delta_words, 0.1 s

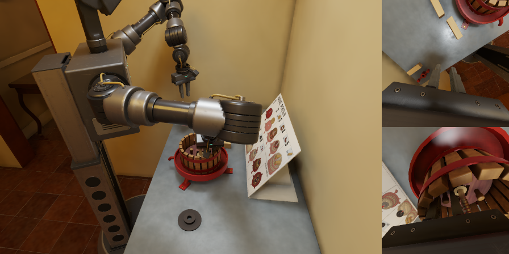R 38 665 767, -1 93 36, -100 0 -2, 23. L -64 524 1053, 0 100 0, -84 0 -53, 23. Base. Camera 783, -4 57 82, 100 7 0

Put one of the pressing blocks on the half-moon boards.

R up 13 L right 8 down 8 near 6 tipnear 1 ccw 2 open 27 B500500500
